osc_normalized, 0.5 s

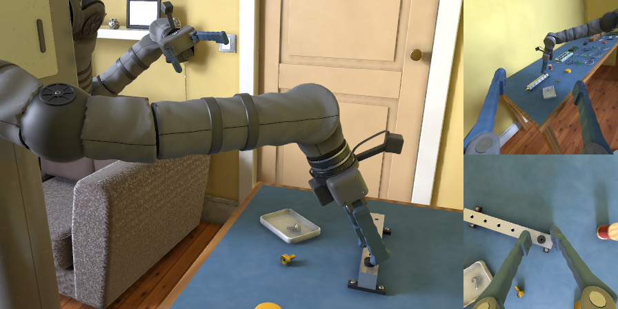R 764 22 874, 41 22 -88, 47 -88 0, 36. L 297 373 1118, 76 -64 -7, -60 -67 -43, 124. Camera 797 -673 1269, -35 87 -34, 93 37 0

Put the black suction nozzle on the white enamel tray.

[0.004, 0.005, -0.073, 0.000, 0.000, 0.000, 0.42, 0.000, 0.000, 0.000, 0.000, 0.000, 0.000, -1.00]
